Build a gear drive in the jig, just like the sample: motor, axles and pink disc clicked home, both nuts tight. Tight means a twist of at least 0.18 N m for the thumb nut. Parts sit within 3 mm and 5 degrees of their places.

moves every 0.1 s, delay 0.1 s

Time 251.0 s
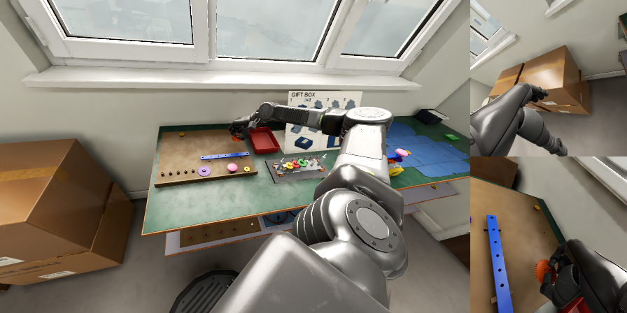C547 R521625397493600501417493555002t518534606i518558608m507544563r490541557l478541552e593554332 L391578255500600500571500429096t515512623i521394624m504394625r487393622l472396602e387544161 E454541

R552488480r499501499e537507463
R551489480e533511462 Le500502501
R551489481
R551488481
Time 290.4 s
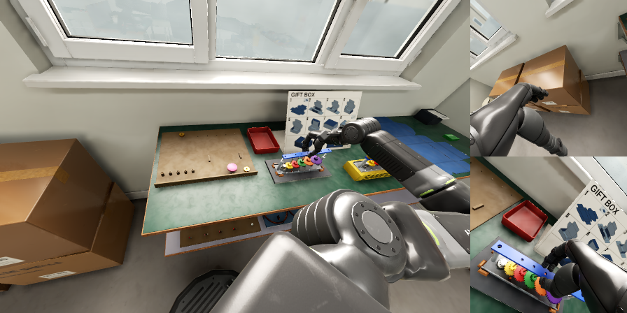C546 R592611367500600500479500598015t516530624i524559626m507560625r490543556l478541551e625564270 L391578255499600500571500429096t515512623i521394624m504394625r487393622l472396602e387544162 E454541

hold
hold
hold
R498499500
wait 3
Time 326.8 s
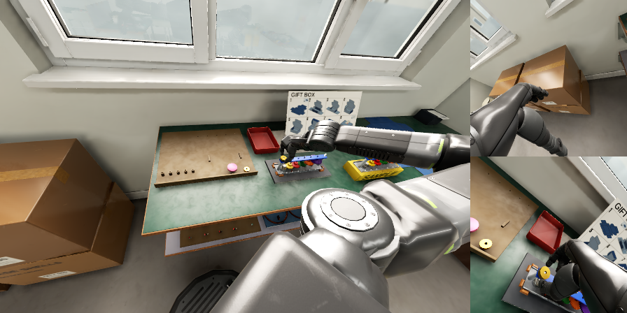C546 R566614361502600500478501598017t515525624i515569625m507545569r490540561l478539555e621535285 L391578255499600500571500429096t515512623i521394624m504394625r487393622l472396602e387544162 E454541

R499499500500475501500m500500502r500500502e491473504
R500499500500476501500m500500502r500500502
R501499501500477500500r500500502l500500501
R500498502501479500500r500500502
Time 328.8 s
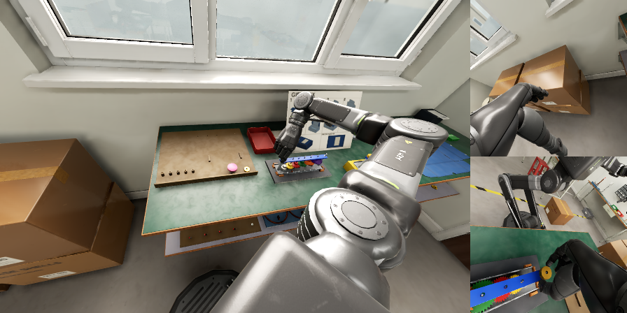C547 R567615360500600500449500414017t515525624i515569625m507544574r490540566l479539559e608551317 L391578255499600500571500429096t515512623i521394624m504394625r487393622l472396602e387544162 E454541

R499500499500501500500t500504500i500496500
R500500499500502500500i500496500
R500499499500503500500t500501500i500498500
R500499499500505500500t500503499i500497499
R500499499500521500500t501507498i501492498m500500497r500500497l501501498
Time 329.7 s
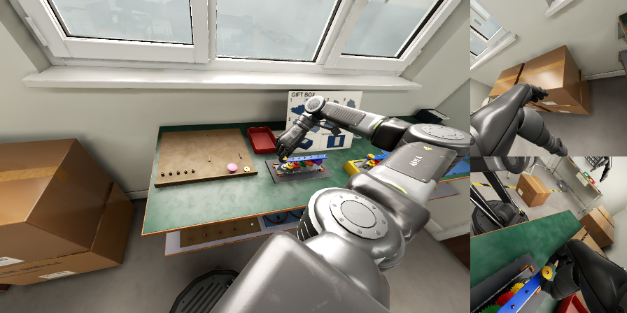C547 R567616360501600500414501449011t514529623i515565625m507544571r490540563l479540557e614549308 L391578255500600500571500429096t515512623i521394624m504394625r487393622l472396602e387544162 E454541

R500498499500551501500m500500497r500500497l500500498
R500499500500551500500m500500497r500500497l501501498
R500499500501552500500e509478466
R500499500502544500500m500500497r500501497l500501498
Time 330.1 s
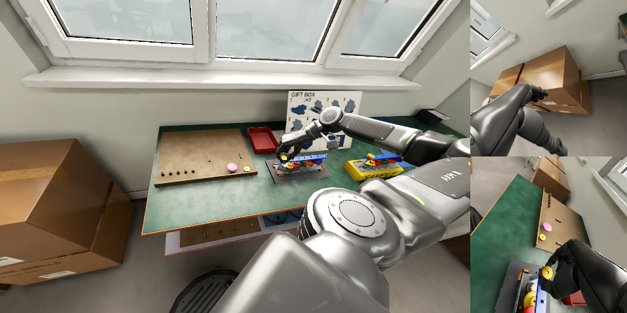C547 R567616360501600499402501521010t514529624i515565625m507544567r490540560l479540555e621544292 L391577255499600500571500429096t515512623i521394624m504394625r487393622l472396602e387544162 E454541

R500499499501536500500
R500499500501532500500
R500499500501528500500t501508498m500501498r499501499l500501498
R500499500501521500500
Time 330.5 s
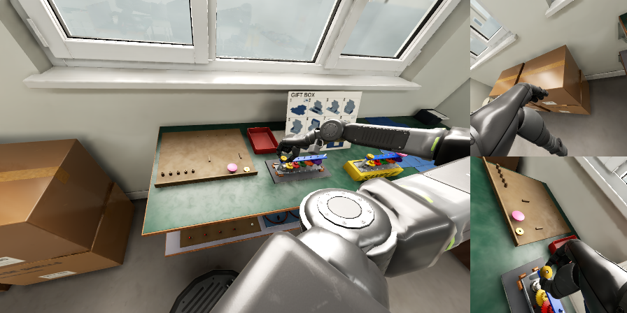C546 R567616361501600500425501566010t515530624i515565625m507544564r490541557l479541553e620530287 L391578255499600500571500429096t515512623i521394624m504394625r487393622l472396602e387544162 E454541

R499499499500516500500e483470511
R499499499500514500500r500502499
R499499499500515501500
R500499500501516501500
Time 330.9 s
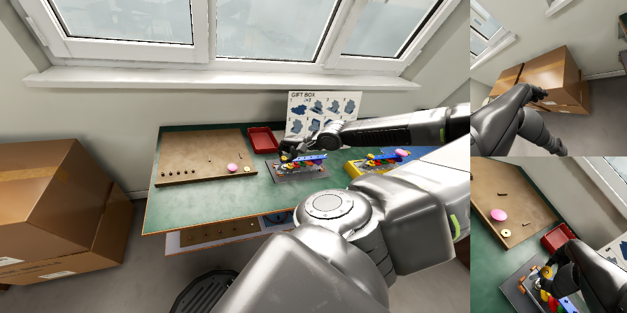C547 R567616360501600500450501586011t515529624i515565625m507545563r490542556l478542551e614518291 L391578255500600500571500429096t515512623i521394624m504394625r487393622l472396602e388544162 E454541

R500499500501516500500
R499499500500525499500
R499499500499538499500
R499499500500548500500
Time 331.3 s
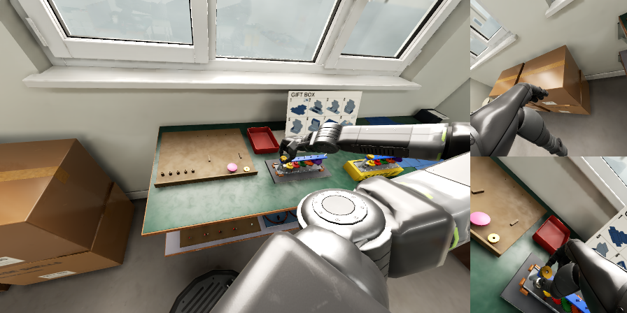C546 R567616360501600500475500597011t515529624i515565625m507545563r490543556l478542551e619529287 L391577255499600500571500429096t515512623i521394624m504394625r487393622l472396602e387544162 E454541

R500499500501551500500
R500499500501551500500
R499499500500552500500
R499500500499553499500
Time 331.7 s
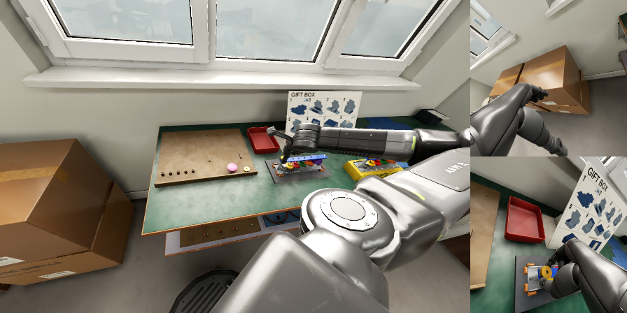C546 R567616361500600501544499590011t515529624i515565625m507545563r490543556l478542551e618540297 L391578255500600500571500429096t515512623i521394624m504394625r487393622l472396602e387544162 E454541

R499500500499552499500
R500499499499552499500
R500499499499551500500
R499500499499539500500
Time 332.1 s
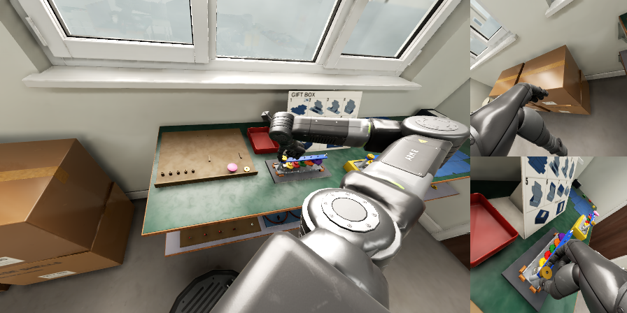C547 R567615361500600501593499536011t515528624i515564625m507545563r490543556l478542551e610548315 L391578255500600500571500429096t515512623i521394624m504394625r487393622l472396602e388544162 E454541

R499500499499519499500
hold
hold
hold
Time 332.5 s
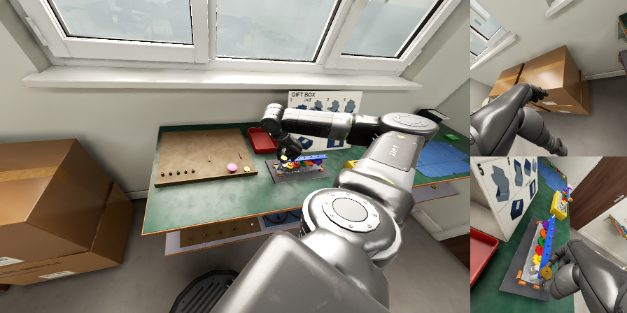C547 R567616361501600501600499501011t514528624i515564625m507545563r490543556l478542551e605550321 L391578255500600500571500429096t515512623i521394624m504394625r487393622l472396602e388544161 E454541

hold
R500498499500498500500t501507499i501494499
R500498499500493500500t500502500i500498500
R500497499500475500500t500499500i500501500
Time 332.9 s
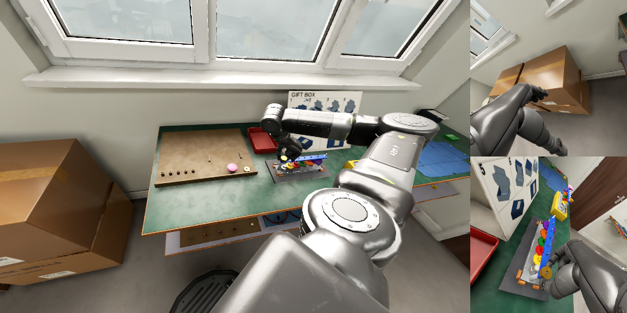C547 R567616360501600500600499504012t515528624i515565625m507545563r490543556l478542551e605550321 L391578255500600500571500429096t515512623i521394624m504394625r487393622l472396602e387544162 E454541

R500495499500455500500t500498500e521491473
R500494499500445500500i500502500
R499494499500442501500t500499500i500501500
R499496499500442500500
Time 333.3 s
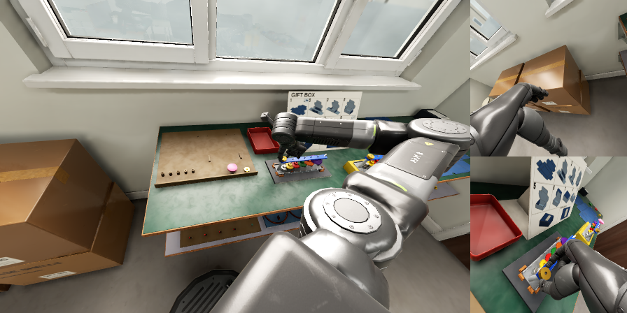C546 R567615361501600500578499563015t515526624i515566625m507545563r490543556l478542551e612547311 L391578255500600500571500429096t515512623i521394624m504394625r487393622l472396602e387544162 E454541

R499497499500443500500t500499500i500501500m500499503r500499502l500499501e520478447
R500499499500443500500t500499500i500502500m500499506r500497504l501497503
R499499499500445501500t500499500r500499505l500499504
R500498499500457501500m499500506r500499503l500499503
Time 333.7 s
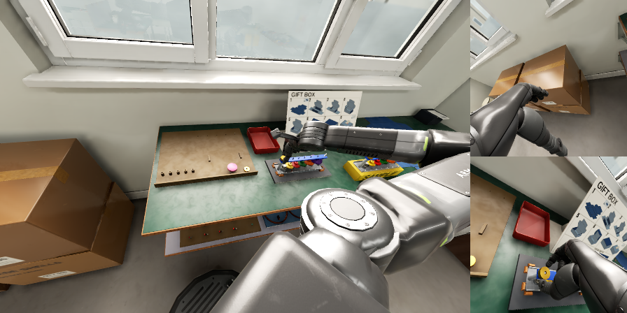C547 R567614360502600500508500600016t515525624i515568625m507544567r490541559l478540553e620537291 L391577255500600500571500429096t515512623i521394624m504394625r487393622l472396602e387544162 E454541

R500498501501470501500m499500505r500500502l500500502e498480490
R499499501500479501500m499500505r500500502l500500502
R500499500500481501500m500500502r500500502
R500499500500480501500m500500502r500500502l501500502e488475508
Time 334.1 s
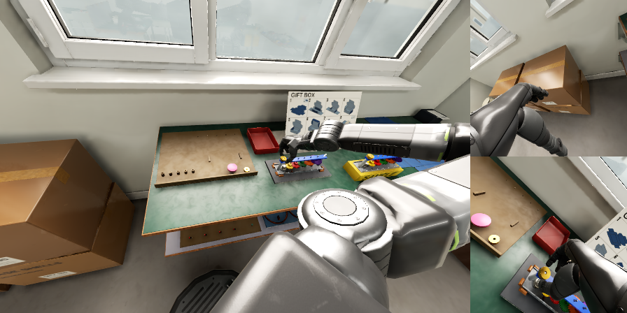C546 R566614360501600500465501594016t515525624i515569625m506543573r490541562l478540556e619528286 L391578255499600500571500429096t515512623i521394624m504394625r487393622l472396602e387544162 E454541

R500499500500480500500r500500502l501500502
R500499502501481499500r500500502e498498503
R500499501501482500500r500500502l500500502
R498499500500481501500
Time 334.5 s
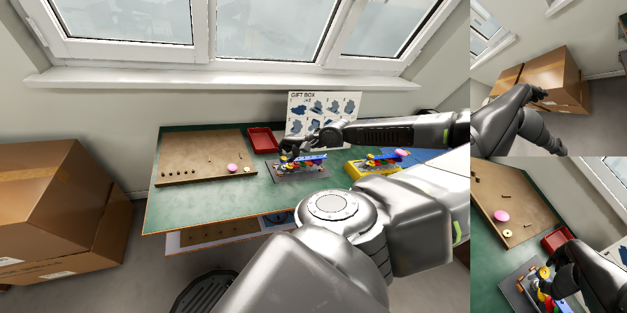C546 R567614361501600501440500580016t515525624i515569625m506543574r490541564l479540558e616520288 L391578255500600500571500429096t515512623i521394624m504394625r487393622l472396602e388544162 E454541

R499499499499481500500r500499501
R499499499499481500500r500499501
R499499499500480500500
R499499500500469499500
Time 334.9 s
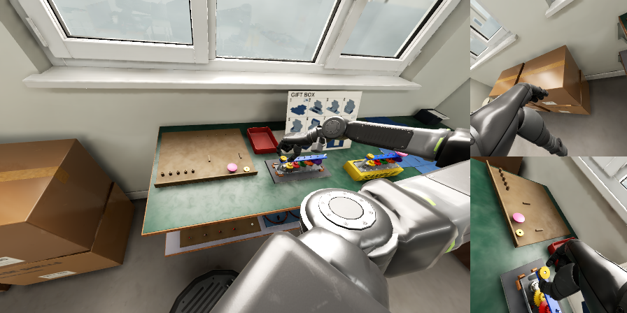C546 R567614361500600500421500561016t515525624i515569625m506543574r490540566l478540559e621534286 L391578255499600500571500429096t515512623i521394624m504394625r487393622l472396602e387544162 E454541

R499499500500456499500
R499500500499447500500
R499500500499444500500
R499501500500443500500
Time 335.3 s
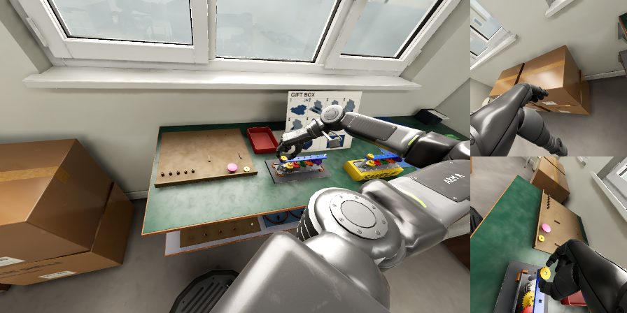C546 R567614360500600500400500501016t515525624i515569625m506543574r490540566l478540559e621546293 L391578255499600500571500429096t515512623i521394624m504394625r487393622l472396602e387544162 E454541

R499502500500443499500
R499504500500442499500
R500504500499443498500
R500503500499459498500
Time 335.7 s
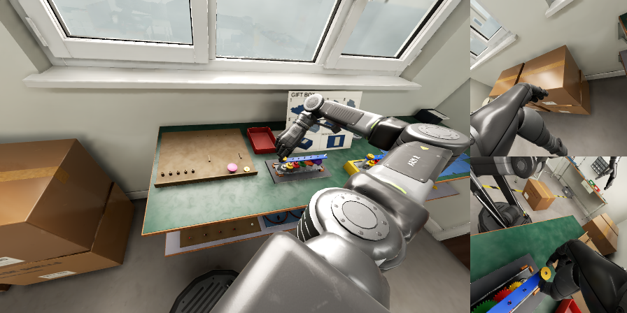C547 R566615360499600501432500427016t515525624i515569625m506543574r490540566l478540559e612550311 L391578255499600500571500429096t515512623i521394624m504394625r487393622l472396602e387544162 E454541

R500501500499481498500
R500500499
hold
hold
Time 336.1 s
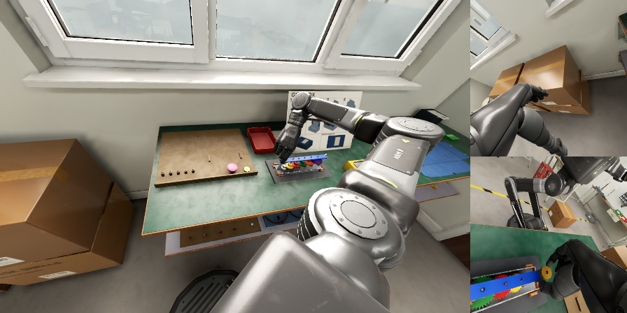C547 R567616360501600500454500411016t515525624i515569625m506543574r490540566l478540559e607551318 L391578255500600500571500429096t515512623i521394624m504394625r487393622l472396602e387544162 E454541

hold
R500499499501501500500t500504500i500497500
R500499499501502501500t500505500i500496500
R500499499500503501500
R500499499500506500500t500501500i499500500
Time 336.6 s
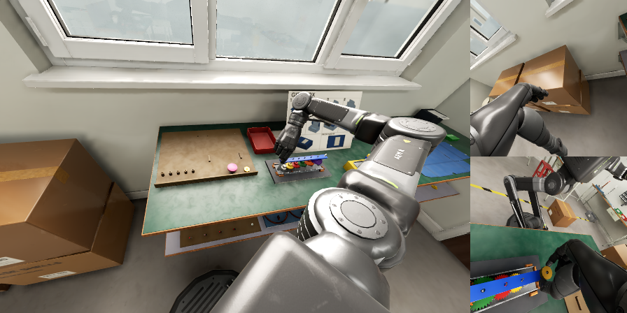C547 R567616360501600501453501412014t515527624i515568625m506543574r490540566l478540559e608551318 L391578255500600500571500429096t515512623i521394624m504394625r487393622l472396602e387544162 E454541

R500499499500523500500t501505499i501496499m500500499r500500499
R499499499500542500500t501509498i501492498m500500497r500500497l500500498
R500498499500551500500t502511497i502490497l501500497e523496465
R500498499500553500500m500500497r500500497
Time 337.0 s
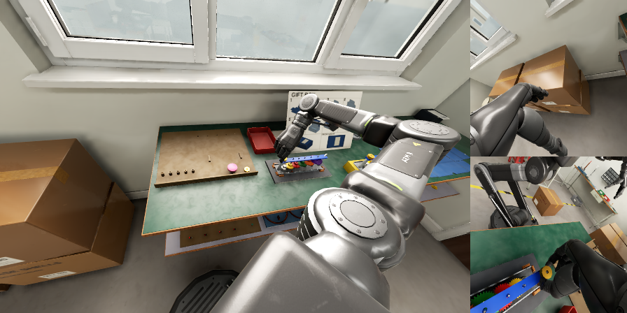C547 R567616360500600500427501432011t514529624i516565625m506543573r490540565l478540559e611550312 L391578255500600500571500429096t515512623i521394624m504394625r487393622l472396602e387544161 E454541

R499498499501553501500t503511497i501490497m500500497r500500497l501501498
R499499499501554501500m500500497r500500497l501500498
R499498499501554501500m500500497r500500497l500500498
R500498499501552501500i501491498m500500497r500500497l500500498
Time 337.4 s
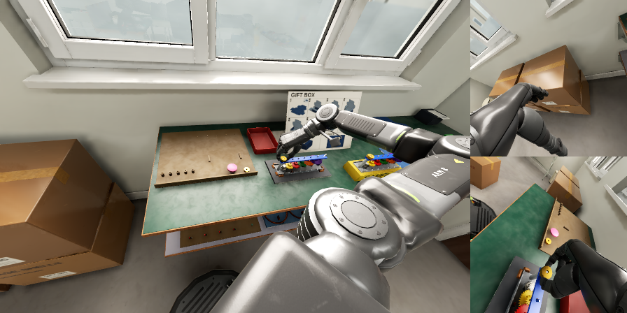C546 R566616361501600500400501502010t514530624i516565625m506543569r490540561l479540556e619547296 L391578255499600500571500429096t515512623i521394624m504394625r487393622l472396602e387544162 E454541

R500498499501544500500
R499498499501534500500i501490498m500500497r500501498l500501498
R499499500500530500500
R499499500500527500500
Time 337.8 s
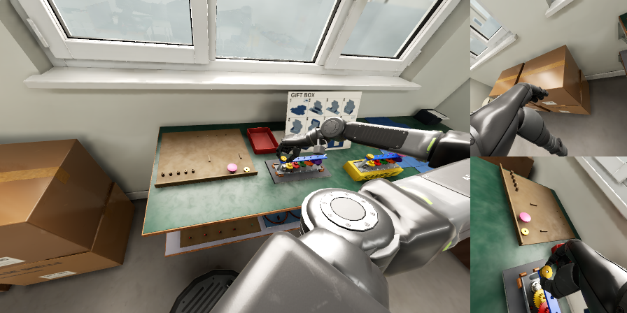C546 R567616361501600500417501556010t514530624i516566625m506543566r490540559l479540554e621535287 L391578255499600500571500429096t515512623i521394624m504394625r487393622l472396602e387544162 E454541

R499498500501521500500m500501498r499501499l500501498e482461510
R499498500501516501500
R499499499500514501500e489482507
R499499498499513500500m500501500r500501499e501501498
